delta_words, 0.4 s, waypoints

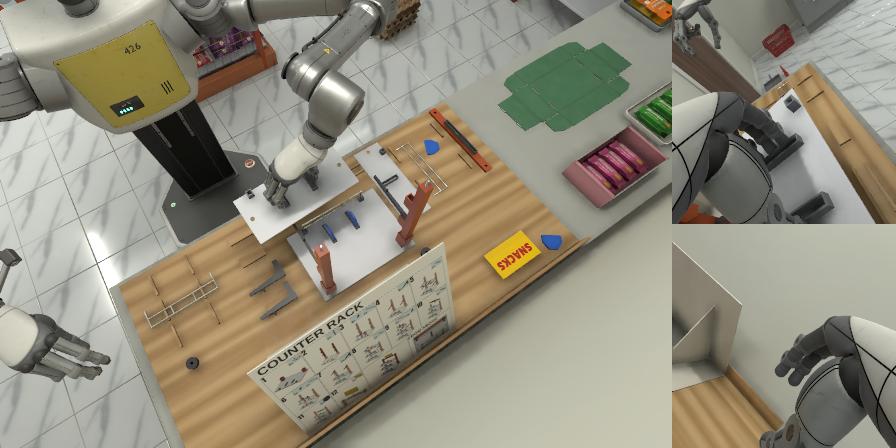R -436 643 29, 40 89 -24, 76 -46 -46, 57, tips 13 14 134, 26 87 136, 6 88 136, -11 44 72. L -106 693 380, -1 100 -2, 81 2 58, 78, tips 11 -4 134, 25 -98 135, 6 -99 135, -11 -93 131. Base. Camera 1701, -2 92 38, 100 2 0

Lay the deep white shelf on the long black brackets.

R right 0 close 1t500500500i500500500m500501500r500500499 L right 83 down 18 near 1 cw 3 close 15t501463496i498521499m500513498r501501500
